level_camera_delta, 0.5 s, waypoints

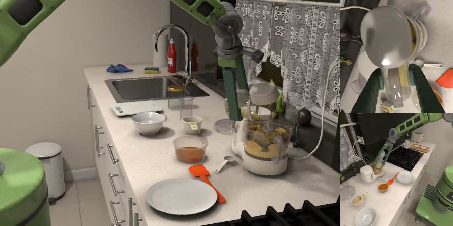R 219 369 1202, 24 87 44, -45 50 -74, 57. Camera 580, 0 31 95, 100 0 0

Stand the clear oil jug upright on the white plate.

R495498502484500475488
